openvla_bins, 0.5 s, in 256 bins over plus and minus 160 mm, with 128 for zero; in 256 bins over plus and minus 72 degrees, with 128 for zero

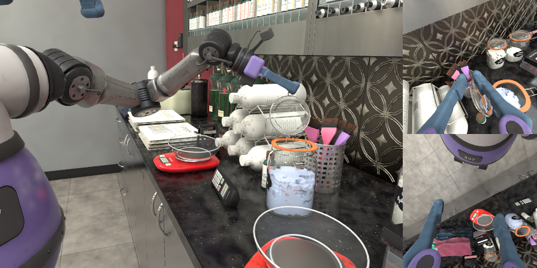R -157 -141 323, -1 97 26, 42 -23 88, 100. L 220 -116 750, 89 46 0, -11 23 -97, 12. Camera 354, 1 -97 -26

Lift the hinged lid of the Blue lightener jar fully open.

128 128 128 128 128 128 255 131 134 154 108 117 128 31
